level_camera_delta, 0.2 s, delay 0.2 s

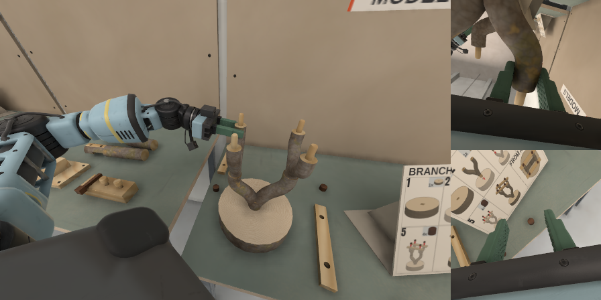R 545 189 -31, 47 73 50, 72 1 -69, 50. L 41 202 372, 97 14 -21, 21 0 98, 31. Base. Head 41 36. Camera 514, 0 59 81, 100 0 0

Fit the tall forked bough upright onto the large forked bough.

R500500500500500500501 L500506500500500500470
